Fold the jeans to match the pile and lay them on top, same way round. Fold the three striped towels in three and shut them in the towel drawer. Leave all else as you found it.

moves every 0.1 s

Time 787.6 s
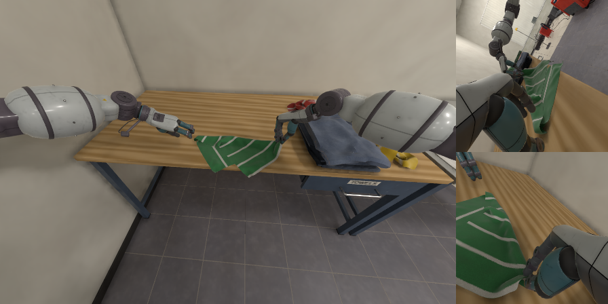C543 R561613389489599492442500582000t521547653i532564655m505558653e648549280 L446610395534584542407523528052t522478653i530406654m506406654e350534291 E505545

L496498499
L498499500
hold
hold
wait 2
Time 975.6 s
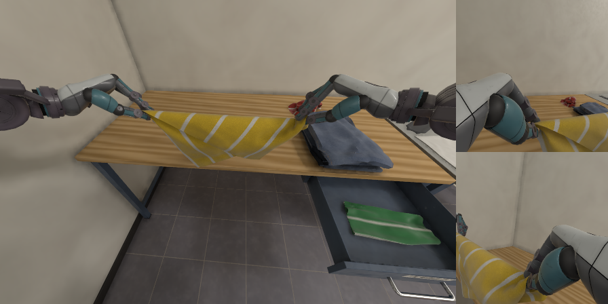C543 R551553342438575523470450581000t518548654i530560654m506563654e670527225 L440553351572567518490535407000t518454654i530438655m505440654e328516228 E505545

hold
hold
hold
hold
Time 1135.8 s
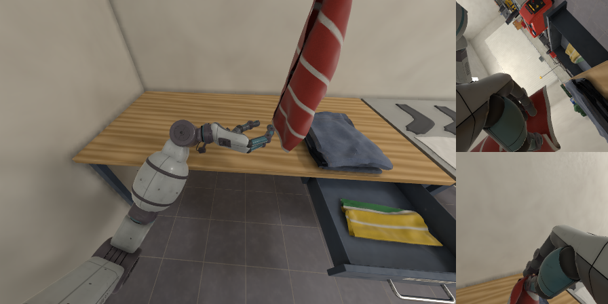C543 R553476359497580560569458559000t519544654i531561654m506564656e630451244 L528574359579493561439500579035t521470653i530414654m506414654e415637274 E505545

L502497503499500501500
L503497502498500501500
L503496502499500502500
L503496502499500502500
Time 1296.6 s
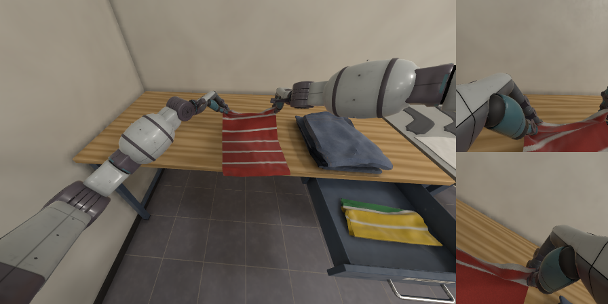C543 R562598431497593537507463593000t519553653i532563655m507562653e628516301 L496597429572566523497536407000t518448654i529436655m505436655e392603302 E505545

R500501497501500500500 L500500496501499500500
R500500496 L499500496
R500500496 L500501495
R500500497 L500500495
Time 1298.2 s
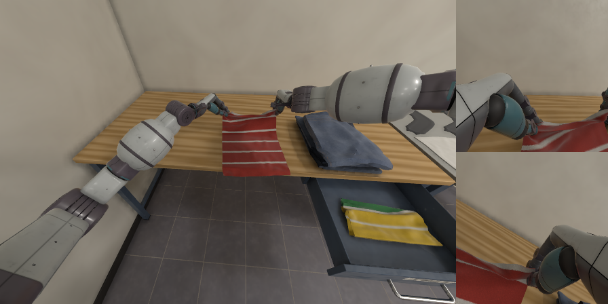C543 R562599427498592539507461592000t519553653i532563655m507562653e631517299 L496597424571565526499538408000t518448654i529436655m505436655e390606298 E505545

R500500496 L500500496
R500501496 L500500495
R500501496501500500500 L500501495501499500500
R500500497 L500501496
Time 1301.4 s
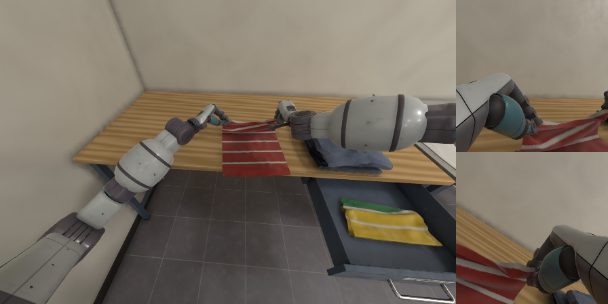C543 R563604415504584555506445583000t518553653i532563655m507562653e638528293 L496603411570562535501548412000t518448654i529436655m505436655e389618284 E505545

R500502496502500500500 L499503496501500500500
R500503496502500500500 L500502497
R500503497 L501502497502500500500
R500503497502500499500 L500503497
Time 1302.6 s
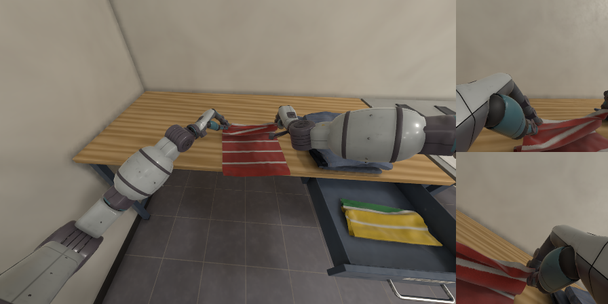C543 R563606412504580560506440579000t518553653i532563655m507562653e641532291 L496606407570561537501551414000t518448654i529436655m505436655e388621280 E505545

hold
R500502499501500500500 L500501499501500500500
R500503497e499499501 L500502497
R500503496502500500500e498496502 L500503497501500500500e498501497
R500502497e498495502 L500503497e498501497
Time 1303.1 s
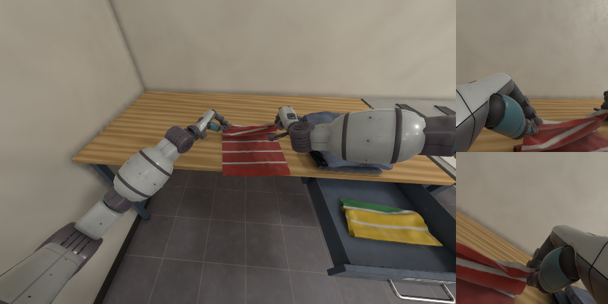C543 R563607411504579562506438578000t518553653i532563655m507562653e640532291 L496606407570560538501552415000t518448654i529436655m505436655e388621279 E505545

R500504497502500500500e499499501 L500503497501500500500e499502496
R500503497e500503500 L500503496e500503495
R501503497502501499500 L500503497501500500500e500503496
R501503497 L500503497501500500500e500503496
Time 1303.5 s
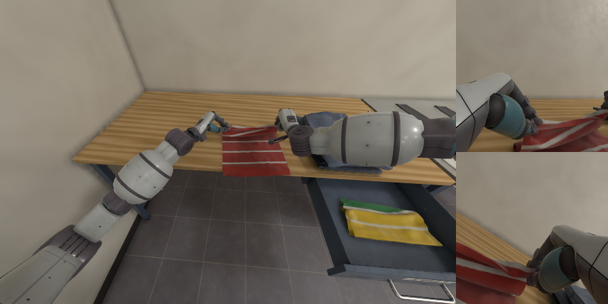C543 R563608410505577564506436577000t518553653i532563655m507562653e640532291 L496607405570560538501553415000t518448654i529437655m505436655e388622277 E505545

R500504497502500500500 L500504497501500500500e500503496
R500503497 L500503497501500500500e500502496
R500504497502500500500 L500504497501500500500e500503496
R500503497 L500503497e500503496
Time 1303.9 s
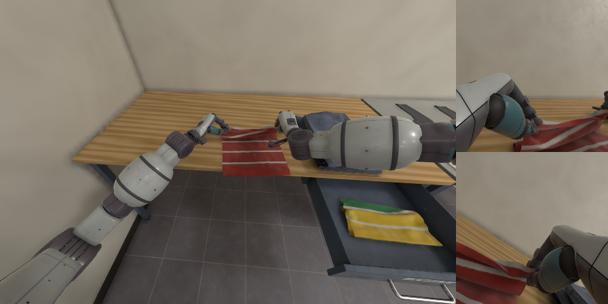C543 R563610409505575566506434575000t518553653i532563655m507562653e641534291 L496609404570559539501555416000t518448654i529437655m505436655e388624275 E505545

R500504497502500500500 L500503497501500500500e500503496
R500503497 L500502497e500502496
R500504497502500500500e499500501 L500503497501500500500e500503495
R500503497502500500500e498496502 L500503497501500500500e501503495
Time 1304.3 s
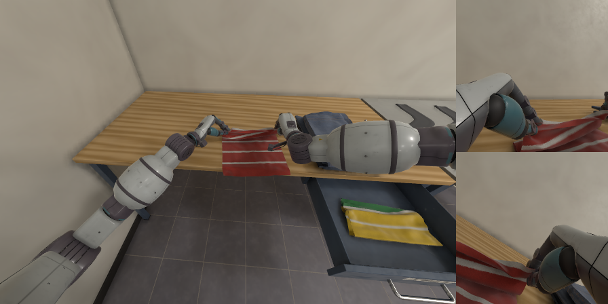C543 R563611407505574567506432573000t518553653i532563655m507562653e641535290 L496610403570559540501556417000t518448654i529437655m505436655e388625274 E505545

R500503497502500500500e497495503 L500504497501500500500e500503495
R500503497e497495503 L500503497501500500500e500503495
R500503497502500499500e498498502 L500503496501500500500e500503495
R500502497 L500502496501500500500e500503496
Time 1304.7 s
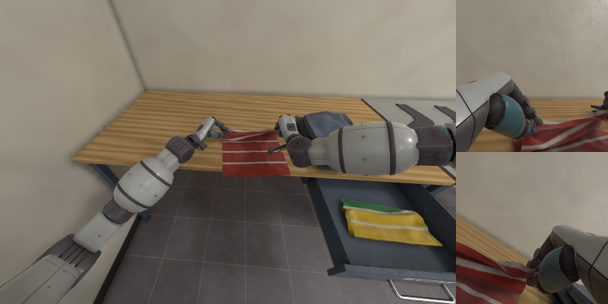C543 R563612406505572569506431572000t518553653i532563655m507562653e640534292 L496611402570558541501557418000t518448654i529437655m505436655e388626272 E505545

R500503497501500500500 L500503497501500500500e500503496
R500502497502500500500 L500503497501500500500e500502496
R500502497 L500503497501500500500
R500503497501500500500 L500502497
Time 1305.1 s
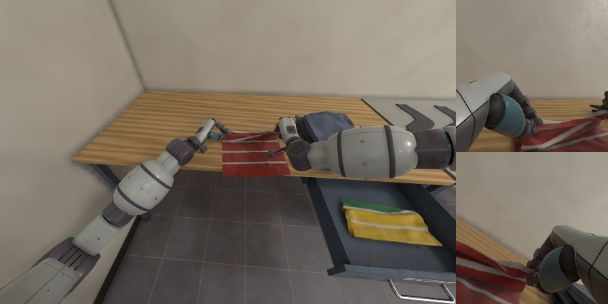C543 R563613405505570571505429570000t518553653i532563655m507562653e640535291 L496613400570558542501558419000t518448654i529437655m505436655e388627270 E505545

R500503497 L500502497501500500500
R500503497501500500500 L500502497
R500503497 L500503496
R500503496501500500500 L500503496
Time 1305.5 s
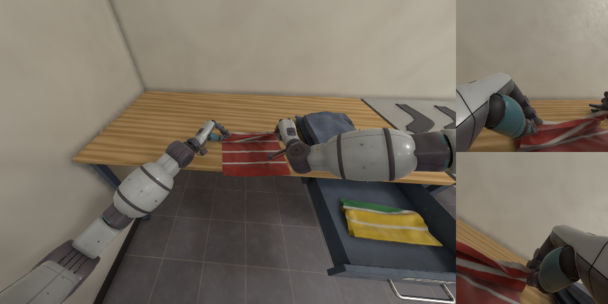C543 R563614404505570572505428569000t518553653i532563655m507562653e640536291 L496613399570557542501559419000t518448654i529437655m505436655e388628268 E505545

R500502496 L500503497501500500500
R501502497501500500500 L500503497
R501502497 L500503497
R500503497501500500500 L500503497501500500500
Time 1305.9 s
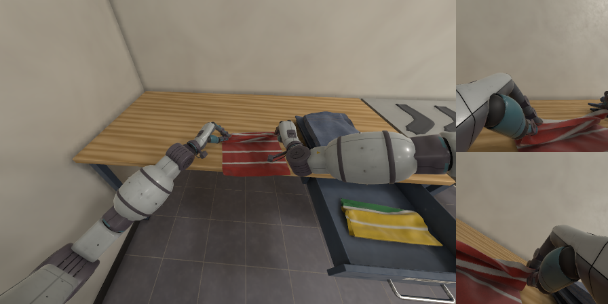C543 R563615402505569572505427569000t518553653i532563655m507562653e641537290 L496615397570557543501559420000t518448654i529437655m505436655e389629266 E505545

R500502497 L500502496
R500503497501500500500 L500503496
R500502497e498499502 L500503496
R500503497501500500500e496497504 L500503497501500500500
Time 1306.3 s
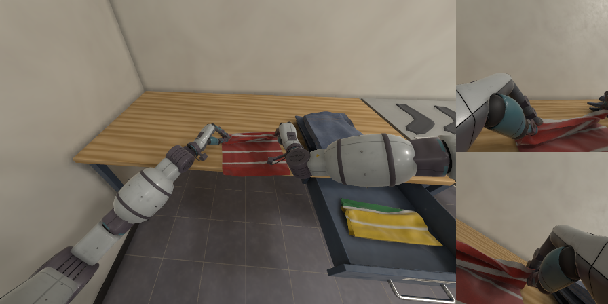C543 R563616401505568573505426568000t518553653i532563655m507562653e641538291 L496616396570557543501560420000t518448654i529437655m505436655e389630265 E505545

R500502497e495495505 L500502497
R500502497501500500500e495495505 L500502497
R500502496501500500500e497497503 L500503496501500500500
R500502497 L500503496
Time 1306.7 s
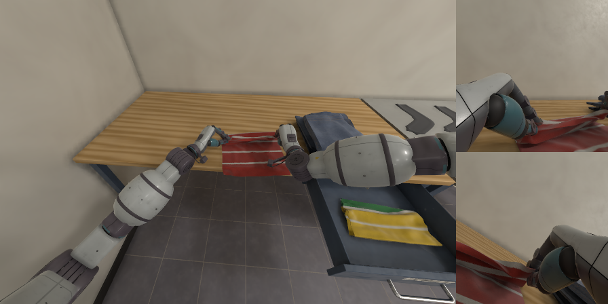C543 R563617400505567574505425566000t518553653i532563655m507562653e639536292 L496617395570556544501561421000t518448654i529437655m505436655e389631263 E505545

R500503497 L500503496
R500502497501500500500 L500502497
R500502497 L500502498501500500500
R500502498 L500501498
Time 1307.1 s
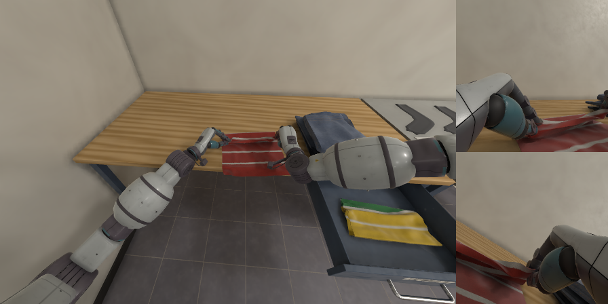C543 R563618398505566575505425566000t518553653i532563655m507562653e640537292 L497618393570555544501562421000t518448654i529437655m505436655e389632261 E505545

R500501499
hold
hold
hold
R500499500 L500499501500501500500
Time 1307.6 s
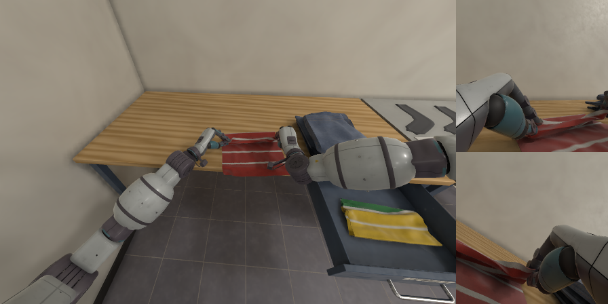C543 R563618398505566575505425566000t518553653i532563655m507562653e640537292 L497618393570555545501562422000t518448654i529437655m505436655e389632261 E505545

R500498500501500500500 L500499501500502500500
L499498501500502501500
R500499500 L500498500500502501500
R500498501 L500497501501502500500
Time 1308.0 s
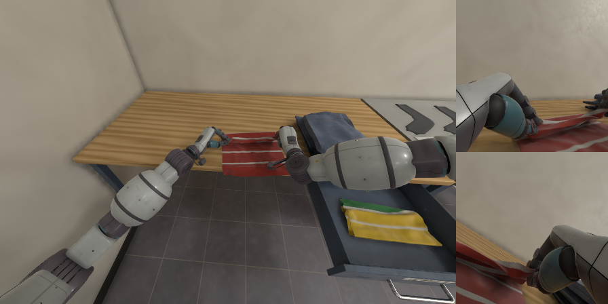C543 R563618398505565576505424565000t518553653i532563655m507562653e640537292 L497618393571556543498562422000t518448654i529437655m505436655e386629263 E505545

R500498501 L500498501501503500500
R500498500 L500498501
R500498500501500499500 L499498501500502501500
R500498500 L500498500500502501500
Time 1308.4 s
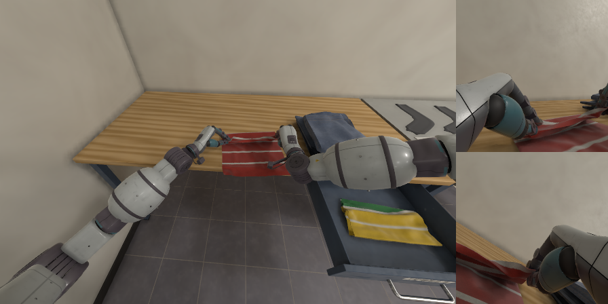C543 R563617398506565576504424564000t518553653i532563655m507562653e640536292 L496617394572556541495563422000t518448654i529437655m505436655e383626266 E505545

L500497501500503501500
R500498501 L500498501
R500498501 L499498501500502500500
R500498500 L500498500501503500500
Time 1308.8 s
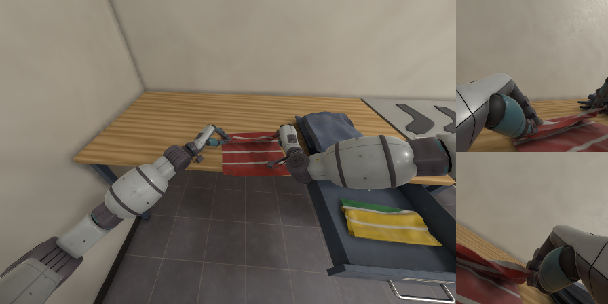C543 R563616399506565576504424564000t518553653i532563655m507562653e640536292 L497616394573556538492563423000t518448654i529437655m505436655e380622268 E505545

R500498500501501500500 L499497501501503501500
L499498501500502501500
R499499500 L500498501500502500500
R500498500 L500498501500503500500
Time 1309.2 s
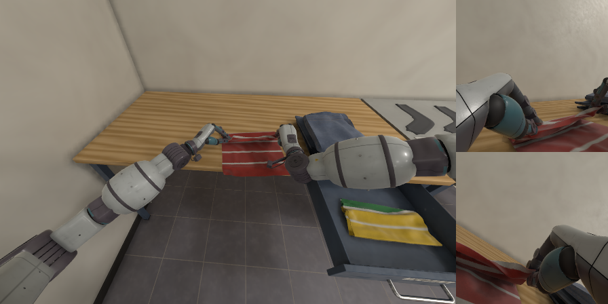C543 R563615399507564577505423564000t518553653i532563655m507562653e640536292 L497615394574557536489563423000t518448654i529437655m505436655e376617271 E505545

R500498500 L500498501
R500498500 L500497501500502501500
R500498500501500500500 L501499500500503501500
R500498501 L499497501501503501500
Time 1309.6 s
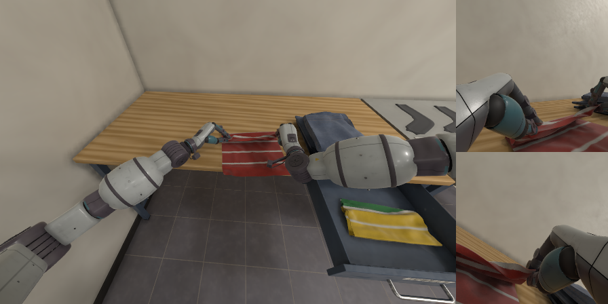C543 R563614399507563577505423563000t518553653i532563655m507562653e640536292 L497614394575557534486564424000t518448654i529437655m505436655e373612275 E505545

R500499501 L499498501
L500498501500502500500
R500498500 L500498501500503500500
L500498501501503501500
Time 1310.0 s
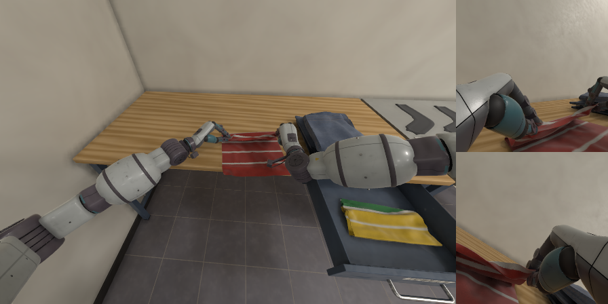C543 R563614399507563577505423563000t518553653i532563655m507562653e640536292 L497613395575557532483564425000t518448654i529437655m505436655e370607278 E505545

R500498500 L500498500
R500499500501500500500 L500498500500502501500
R500498500 L500498501500503501500
hold
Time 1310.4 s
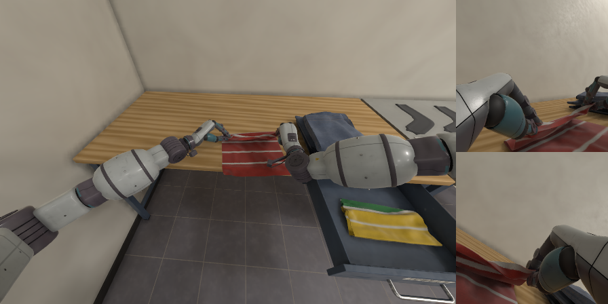C543 R563613399507563578505422562000t518553653i532563655m507562653e640536292 L497612395576558530480564426000t518448654i529437655m505436655e368601281 E505545

R500499501 L500499501500502500500
R500499500 L500499500500503500500
R500498500501500500500 L499498501500503501500
L499499500500502501500
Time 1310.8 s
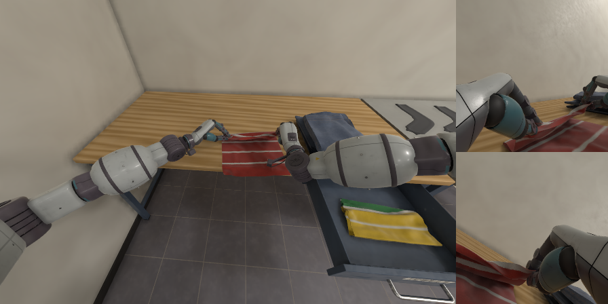C543 R563613399507562578505422562000t518553653i532563655m507562653e640535292 L497612395576559527477564427000t518448654i529437655m505436655e366595284 E505545

R500499501 L500499500500502501500
L500499500501503500500
L500498501501503500500
R500499500 L500499501500502501500
